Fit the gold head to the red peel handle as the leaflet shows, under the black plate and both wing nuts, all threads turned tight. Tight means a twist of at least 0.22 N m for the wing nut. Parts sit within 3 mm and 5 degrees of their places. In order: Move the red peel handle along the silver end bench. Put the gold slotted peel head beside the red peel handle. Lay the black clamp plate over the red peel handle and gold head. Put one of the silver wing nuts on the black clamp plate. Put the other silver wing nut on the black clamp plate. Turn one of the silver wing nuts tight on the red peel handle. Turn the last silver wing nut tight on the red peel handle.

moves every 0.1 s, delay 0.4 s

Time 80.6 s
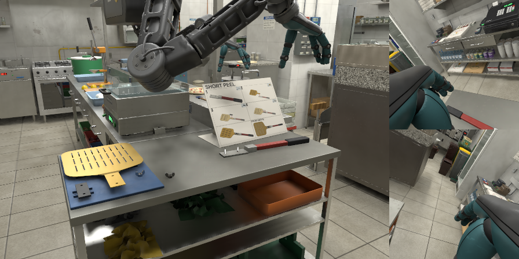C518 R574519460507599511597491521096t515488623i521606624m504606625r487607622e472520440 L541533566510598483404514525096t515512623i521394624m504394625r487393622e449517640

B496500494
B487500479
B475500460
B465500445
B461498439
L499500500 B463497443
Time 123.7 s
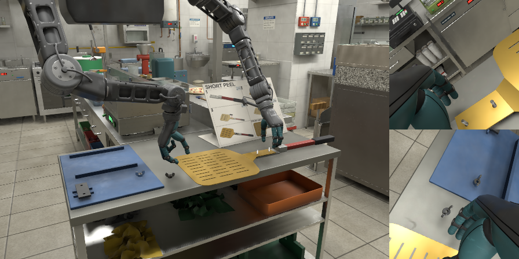C518 R486604497553583516420555476037t515521625i523572626m506573626r490540566e406527458 L578607539500600500459500591063t515496625i522408627m505428619r490459566e541484603

Lt500501500m500500497
hold
hold
R500495500t500506500i500494500m500495500 L500490500t500488501i500509501
R500490500 L499480499i500512501
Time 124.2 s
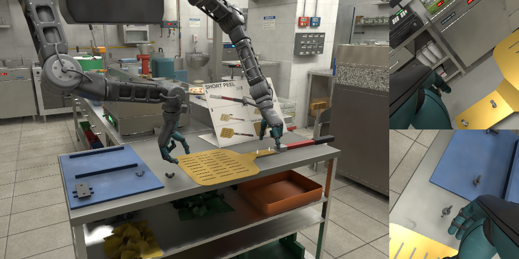C518 R486604497553583516420555476037t515521625i523572626m506573626r490540566e406527458 L578607539500600500459500591071t515512623i515394623m507457576r490459566e541484603

R500484500t500506500i500494500m500494500 L495469492499505499500t500487501i500513501
R499480499500501500500t500506500i500494500m500494500e501496490 L489464483498512497500t500488500i500512500
R493475496500503502500t500506500i500494500m500494500e500493483 L480466472497521495500t500487500i500512500
R486474493500506503500t500505500i500494500m500494500e494494482 L473474464495527494500t500492500i500505500
R477476489501509504500t500506500i500494500m500494500e485498485 L467480459494530493500t500495500i500504500m500500499r500500499
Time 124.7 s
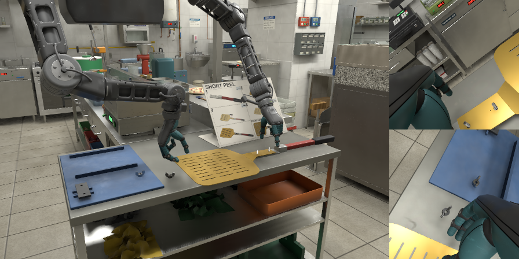C518 R486602497553583516420555476027t515526625i523567626m506568626r490540566e406526456 L578602539501600500459500591055t515501624i515406625m506456575r490459566e542479605

R472480485501511505500t500506500i500494500m500494500e477500487 L464484459494530493500t500497500i500503500r500501500
R469484482502512505500t500506500i500494500m500494500 L462487459493529493500t500498500e510503488
R468487480502513504500t500506500i500493500m500494500 L461488459492529494500t501493499i501508499m500500498r500500498e510506486
R467490479502514503500t500506499m500494499 L461491463493526495500t500499500i500502500m500500501r500499500
R467492479502514502500i500496499m500497499 L465492467494523496500t500495500i500505500m500500499r500500499
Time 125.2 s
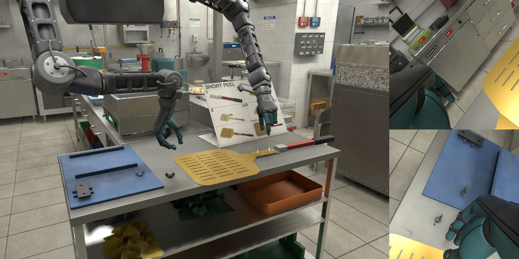C518 R479590494551585511416552484010t515534625i524559626m506559626r490540566e400525449 L566587523509599491499509600036t515488624i515418626m506456574r490459566e548471603

R468494478503514502500t501509497i499494498m500496498r500500498 L469495472495519498500t500502500i500497500m500500501r500500501
R468495477503513501500t501512495i498493497m499494497r500500497 L471496475496517499500i500497500
R468495476503513501500t500505499i499497499m500498499r500500497 L472497477497515499500
R468496476503514501500r500500497 L471497477497515499500
R469497476503514501500r500500497e461489494 L467497476497516499500
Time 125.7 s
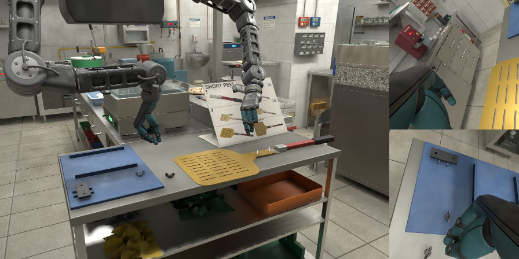C518 R463584483548588503412547506000t515541624i524551626m506552625r490540566e383523442 L547582503512596475544518588028t515483624i515424625m506456573r490460565e553474595

R469498475502514501500r500501498 L463497474497516500500
R470498474502514501500 L457498471497517500500
R470499473502514501500r500501500 L451499468497519501500
R471499473502514501500 L446500466496519501500
R471500473501514502500r500500501 L443501468497518501500
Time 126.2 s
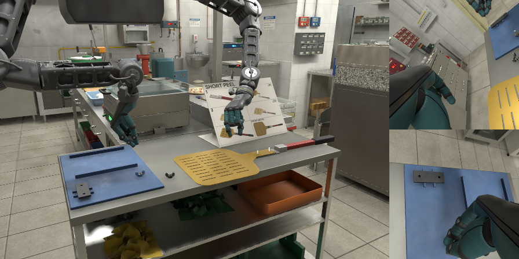C518 R447582471546589496416545529000t515542625i524551626m507551625r490540561e363518438 L531581490506594467567521571032t515486624i515421625m506456574r490460566e557480586

R471500473501514502500 L440502470497517501500
R472501472501514502500 L440502470497515502500e490533462
R472501471501514501500e473480501 L438504473497513503500e486533463
R473502472500514502500e475482503 L437506475498511503500
R473502471500514502500e478481502 L436506477499509503500
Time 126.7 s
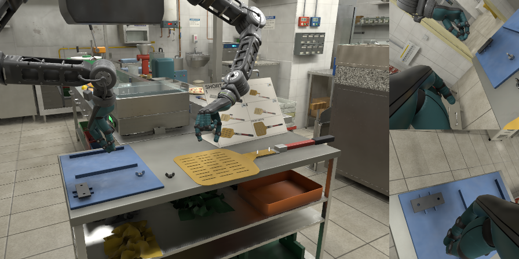C518 R432581457542590488425542550000t515542625i524551626m507551625r490541561e347508435 L504581474493592462585525546032t515486624i515421625m506456574r490460566e557493568

R474502470501514502500 L437507479500507504500
R474503469502514502500 L442507483502505503500
R475503470502514503500 L449507487504503501500
R476503468502514503500 L458506490505501500500
R476503468503513503500 L461506492506500500500
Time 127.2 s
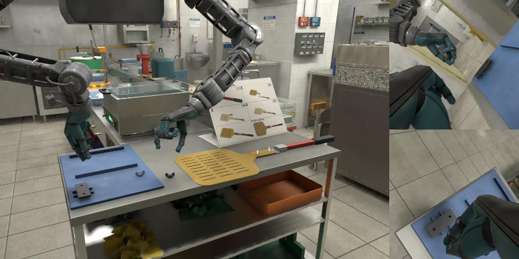C518 R418582442535591479438540568000t515542625i524551626m507551625r490541561e335497436 L472583461481590461591531527032t515486624i515421625m506456574r490460566e549508549

R477504468505513504500 L459507493507499498500
R478504467505513504500 L453508492509499497500
R478504466505513505500 L447511492512497495500
R479504467506513505500 L442513493515495492500
R483504471506512505500 L439516495516492489500e434522479
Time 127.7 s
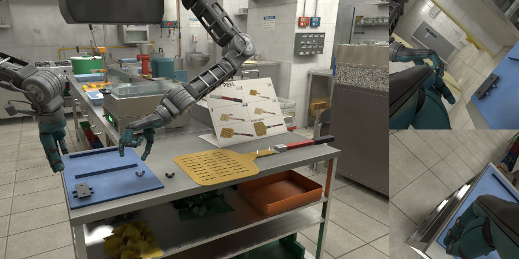C518 R405584426525594476454533583000t515542625i524551626m507551625r490541561e331490434 L448586456478592469592531526032t515486624i515421625m506456574r490460566e537517535

R486504474504510505500 L442518497515491488500e433515478
R489504480503507504500 L456518499512492490500
R493503486502505503500 L473516500508494493500
R497502492 L489510501503497496500
R499500497500501501500
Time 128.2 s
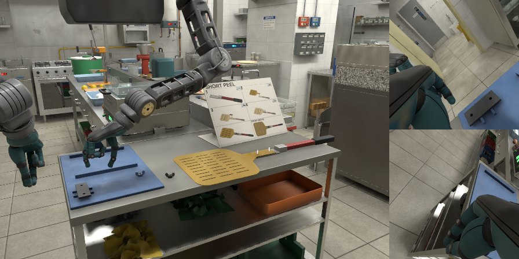C518 R394586410512598481472521594000t515542625i524551626m507551625r490541561e332490432 L420594453491599491591512539032t515486624i515421625m506456574r490460566e508528524

hold
hold
hold
hold
hold
